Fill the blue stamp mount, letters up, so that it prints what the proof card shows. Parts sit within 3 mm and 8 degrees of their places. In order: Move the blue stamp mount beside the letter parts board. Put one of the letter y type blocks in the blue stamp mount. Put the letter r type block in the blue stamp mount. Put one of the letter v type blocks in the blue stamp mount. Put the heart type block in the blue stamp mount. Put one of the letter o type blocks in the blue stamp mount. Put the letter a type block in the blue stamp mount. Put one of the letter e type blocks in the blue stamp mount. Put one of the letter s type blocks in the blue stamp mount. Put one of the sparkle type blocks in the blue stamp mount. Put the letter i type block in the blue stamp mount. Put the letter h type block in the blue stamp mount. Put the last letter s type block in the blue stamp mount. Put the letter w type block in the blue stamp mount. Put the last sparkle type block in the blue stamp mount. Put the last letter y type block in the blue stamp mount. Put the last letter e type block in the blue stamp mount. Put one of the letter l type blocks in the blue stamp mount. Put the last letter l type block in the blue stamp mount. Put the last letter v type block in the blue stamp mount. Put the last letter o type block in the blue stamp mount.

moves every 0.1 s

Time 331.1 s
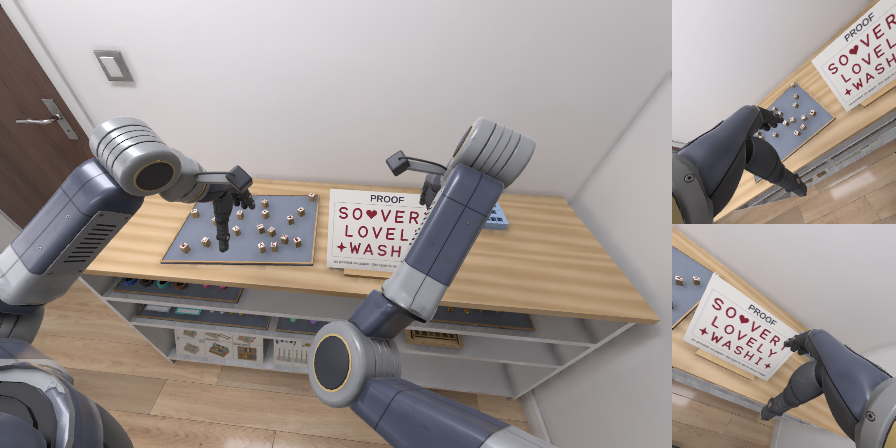C544 R546592351500600500516500599096t515488623i521606624m504606625r487607622l472604602e506591282 L452591347500600500484500401096t515512623i521394624m504394625r487393622l472396602e390582288 E509544

R501499499 L501499499
Rm500498500
Ri498500500m500481499r500489501l500498501
Ri496500500m500456485r500458494l502476507
Ri495500500m502446462r502437467l506446496
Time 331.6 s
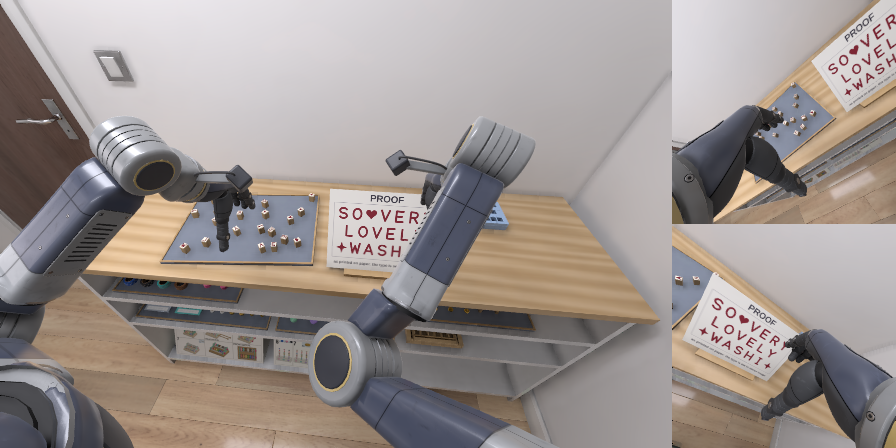C544 R546592351500600500516500599085t515488623i518605624m504571616r487575620l473588608e507591282 L452591347500600500484500401096t515512623i521394624m504394625r487393622l472396602e390582288 E509544

Rm502460457r503451448l507440468
Ri498500500m502484470l505463455
Rl501490466
Rm500499494l500500486
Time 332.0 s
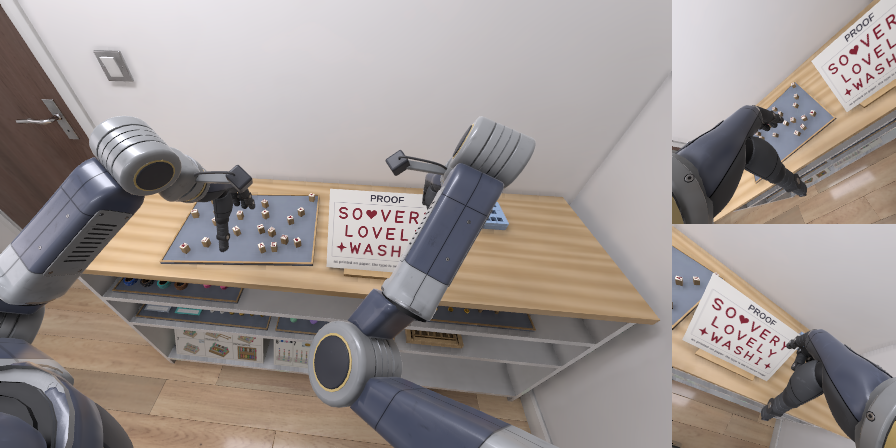C544 R546592351500600500516500599072t515488623i515605624m506544578r490540571l479538564e506591282 L452591347500600500484500401096t515512623i521394624m504394625r487393622l472396602e390582288 E509544

Rm500500496r500500498l500502495
R501497498m500500497r500501496l500501497 L501497498
R501491498e500491500 L501490498e500491500
R501482499r500500498e500483500 L501482499e500482500
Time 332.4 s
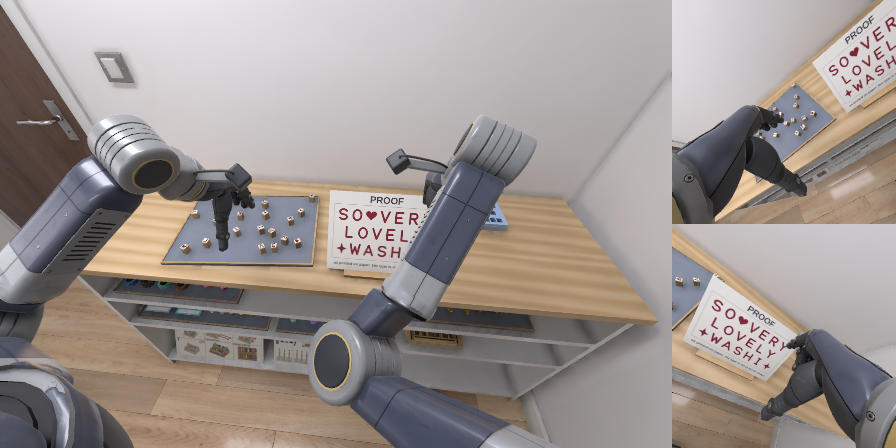C544 R546591351500600500516500599072t515488623i515606624m506544575r490540567l478539560e506590282 L452591347500600500484500401096t515512623i521394624m504394625r487393622l472396602e390581288 E509544

R501476499r500500499e501477501 L501476499e501478501
R501474498e501476502 L501473498e501476502
R501474498e500476502 L501474498e500476502
R501480499e500480501 L501479499e500480501
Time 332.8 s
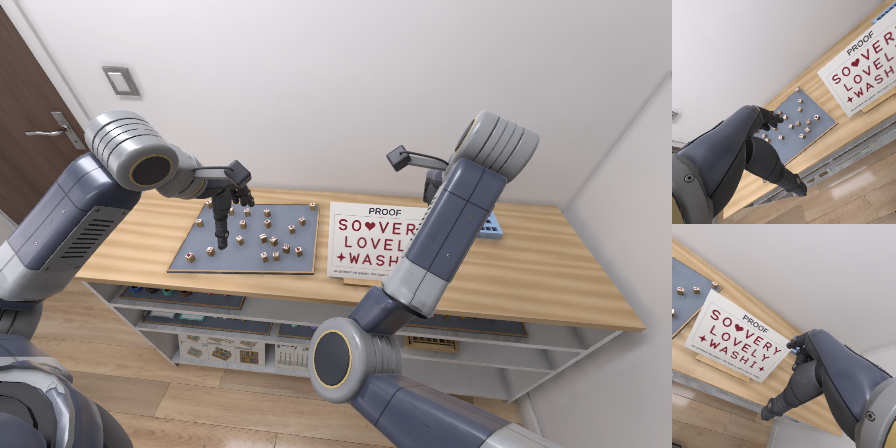C544 R546590351500600500516500599072t515488623i515606624m506544575r490540566l478539560e506590283 L452589347500600500484500401096t515512623i521394624m504394625r487393622l472396602e390581289 E509544

R501484499e500483499 L501483499e500484500
R501489499e500487497 L501488499e500487497
hold
hold
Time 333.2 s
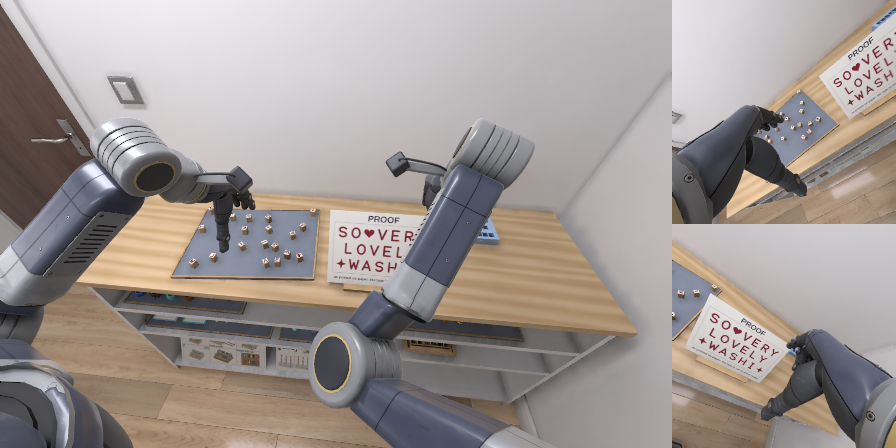C544 R546592351500600500516500599072t515488623i515606624m506544575r490540566l478539560e506591282 L452592347500600500484500401096t515512623i521394624m504394625r487393622l472396602e390582288 E509544

hold
hold
hold
hold
B500499501
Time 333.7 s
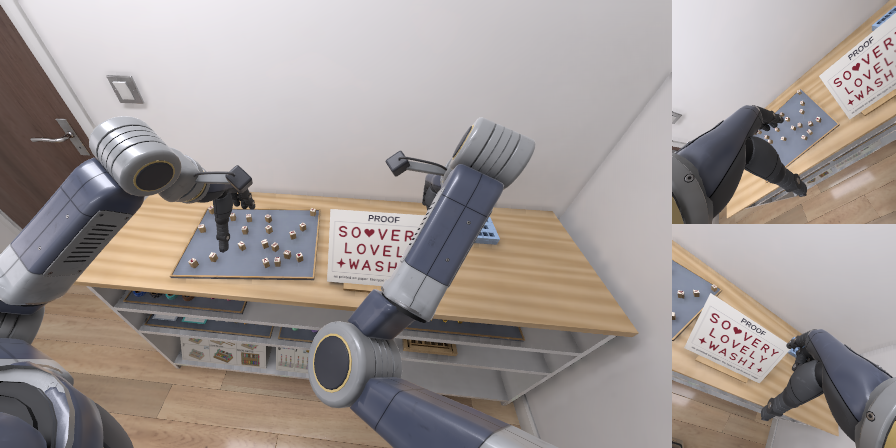C544 R546592351500600500516500599072t515488623i515606624m506544575r490540566l478539560e506591282 L452591347500600500484500401096t515512623i521394624m504394625r487393622l472396602e390582288 E509544

B500498504
B500498506
B500497508
B500496509
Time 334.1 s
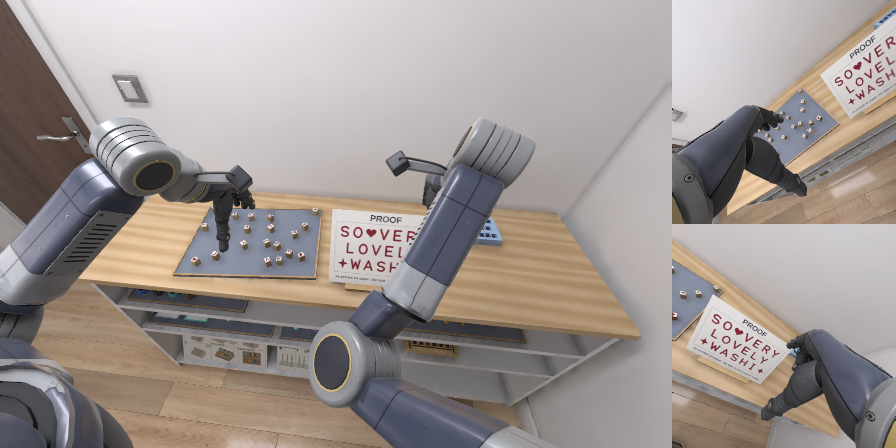C544 R546592351500600500516500599072t515488623i515606624m506544575r490540566l478539560e506591282 L452591347500600500484500401096t515512623i521394624m504394625r487393622l472396602e390582288 E509544

B500495511
R501499498 B500495512
B501494514
B501493515
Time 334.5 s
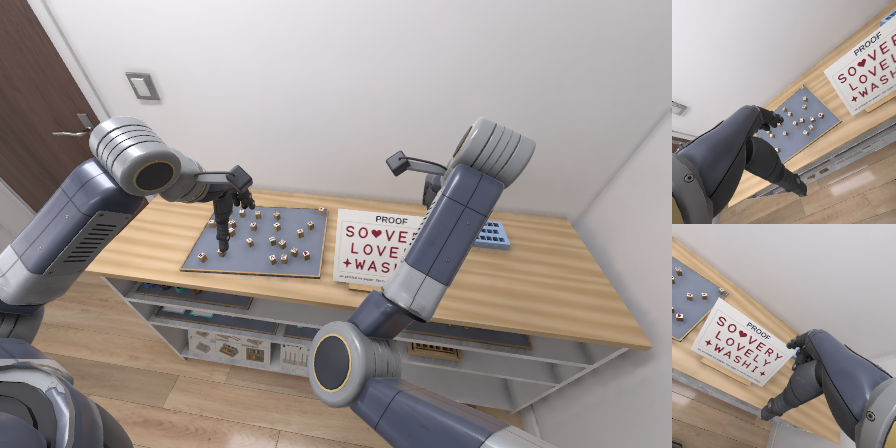C544 R546592351500600500516500599072t515488623i515606624m506544575r490540566l478539560e506591282 L452591347500600500484500401096t515512623i521394624m504394625r487393622l472396602e390582288 E509544

B500493516
B500493516
B500493517
B500493517
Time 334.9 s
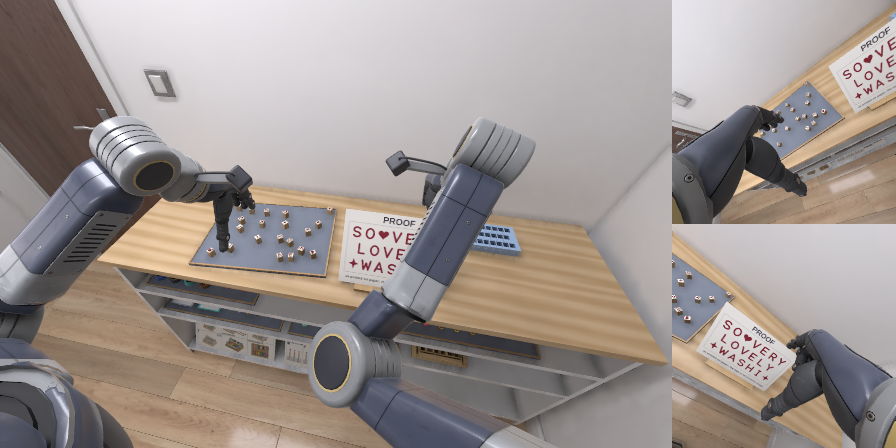C544 R546592351500600500516500599072t515488623i515606624m506544575r490540566l478539560e506591282 L452591347500600500484500401096t515512623i521394624m504394625r487393622l472396602e390582288 E509544

B500493517
B501492517
B501493516
B500493515
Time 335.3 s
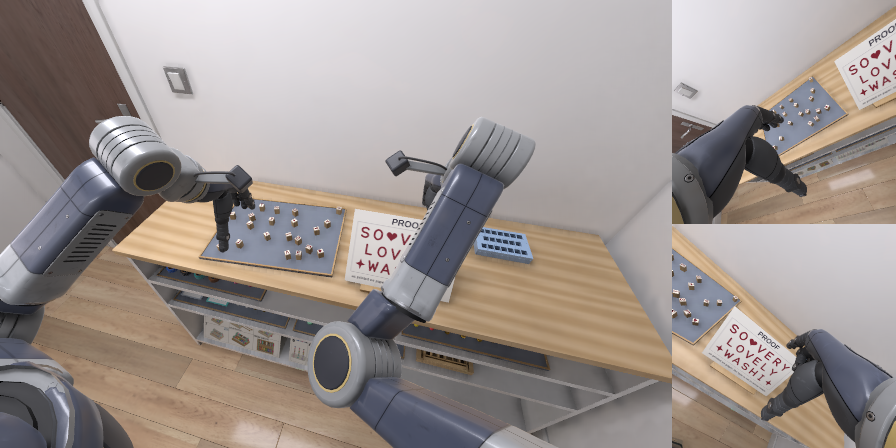C544 R546592351500600500516500599072t515488623i515606624m506544575r490540566l478539560e506591282 L452591347500600500484500401096t515512623i521394624m504394625r487393622l472396602e390582288 E509544

B500494514
B500494513
B500495512
B500496510
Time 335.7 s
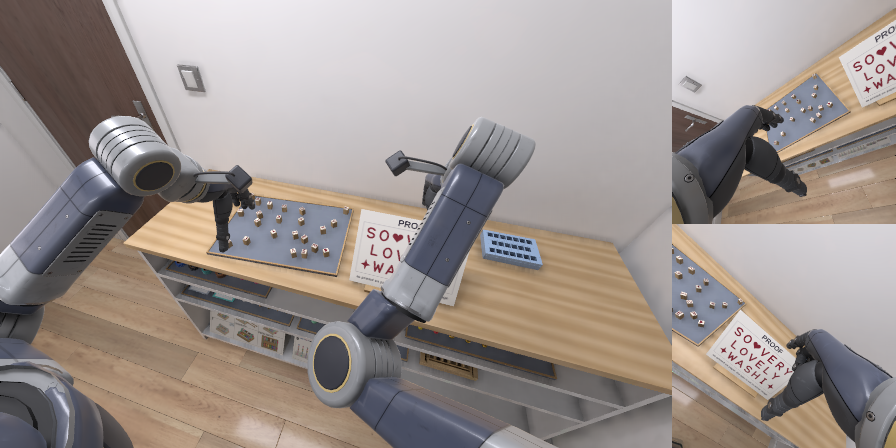C544 R546592351500600500516500599072t515488623i515606624m506544575r490540566l478539560e506591282 L452591347500600500484500401096t515512623i521394624m504394625r487393622l472396602e390582288 E509544

B501497508
B500498506
B500498504
hold
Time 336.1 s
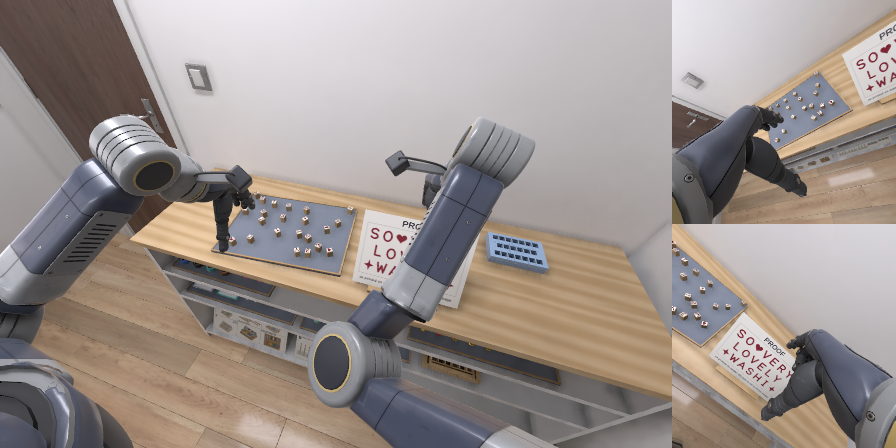C544 R546592351500600500516500599072t515488623i515606624m506544575r490540566l478539560e506591282 L452591347500600500484500401096t515512623i521394624m504394625r487393622l472396602e390582288 E509544

hold
hold
hold
hold
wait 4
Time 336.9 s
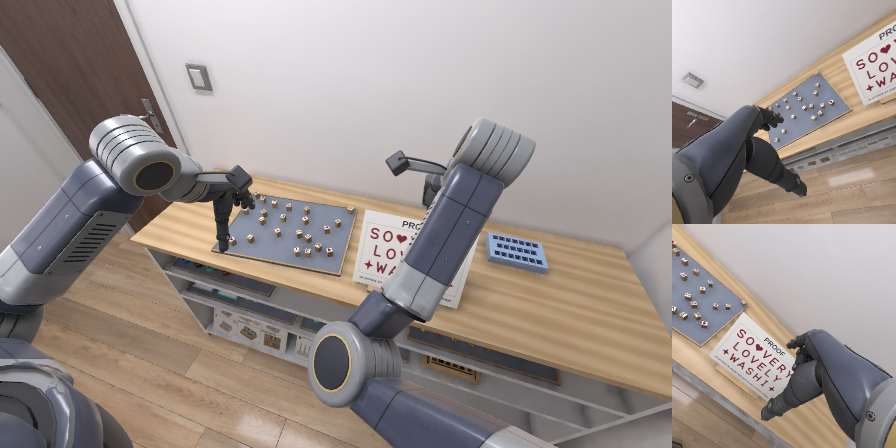C544 R546592351500600500516500599072t515488623i515606624m506544575r490540566l478539560e506591282 L452591347500600500484500401096t515512623i521394624m504394625r487393622l472396602e390582288 E509544

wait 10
E498500
E484503
E459507
E428513
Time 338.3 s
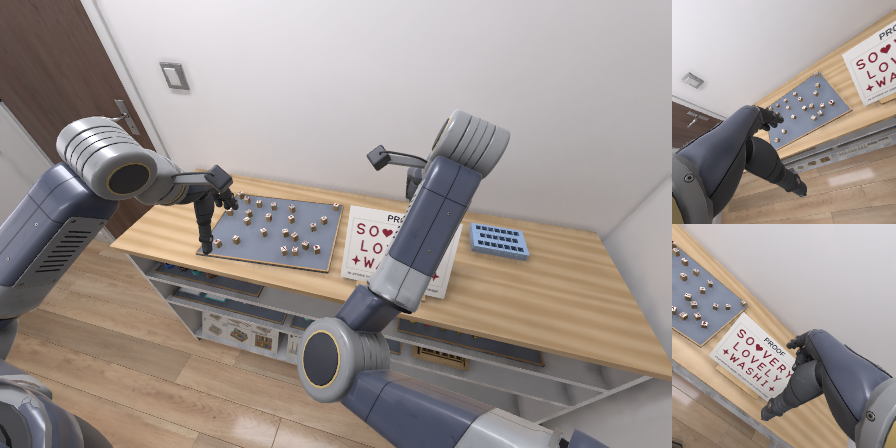C545 R534592355500600500506500600072t515488623i515606624m506544575r490540566l478539560e501590282 L441591342500600500494500400096t515512623i521394624m504394625r487393622l472396602e385581278 E504545

E397518
E372522
E353525
E344527
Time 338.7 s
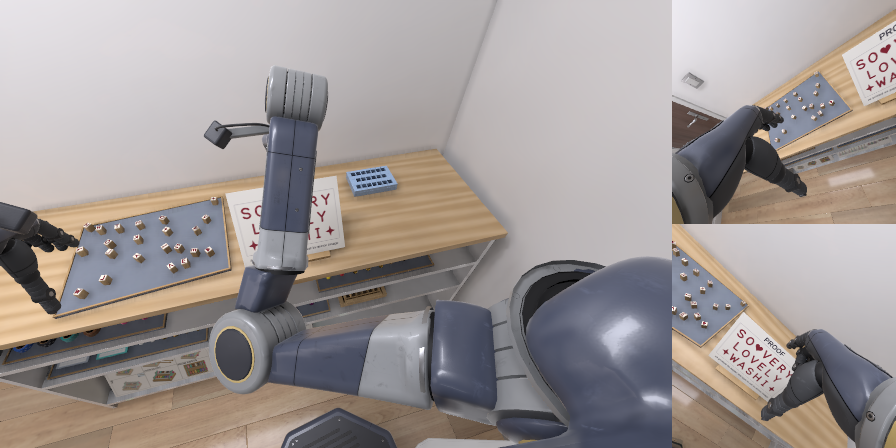C550 R463590355500600500453500588072t515488623i515606624m506544575r490540566l478539560e473588276 L391589295500600500547500412096t515512623i521394624m504394625r487393622l472396602e377579211 E472550

E344527
E353525
E371522
E396518
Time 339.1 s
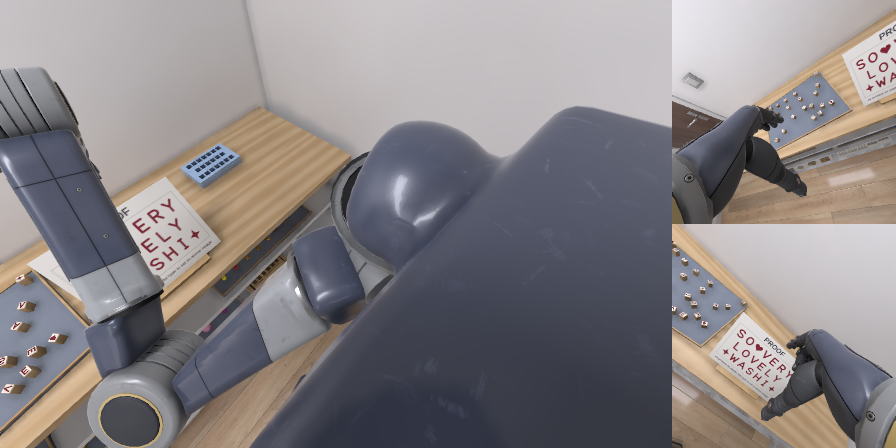C556 R397588312500600500410500544072t515488623i515606624m506544575r490540566l478539560e452586254 L374587221500600500590500456096t515512623i521394624m504394625r487393622l472396602e412577144 E436556

E428512
hold
hold
hold
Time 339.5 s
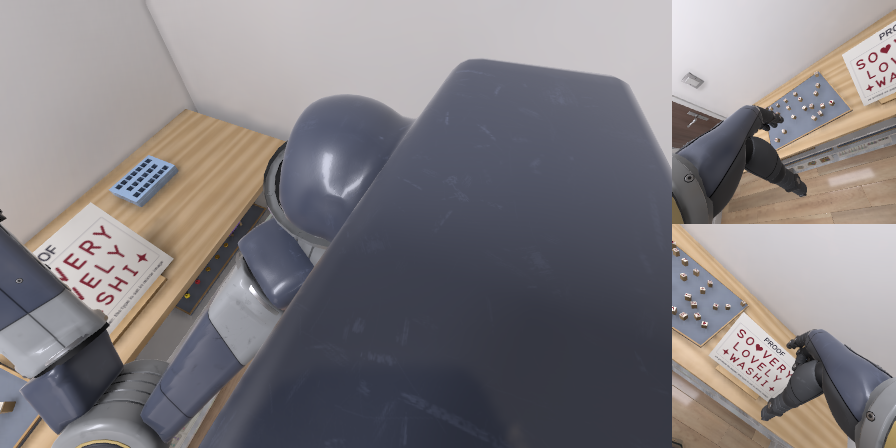C558 R385587292500600500404500527072t515488623i515606624m506544575r490540566l478539560e449586245 L378587198500600500596500473096t515512623i521394624m504394625r487393622l472396602e429577130 E425558

hold
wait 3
E503500
E518498
E541496
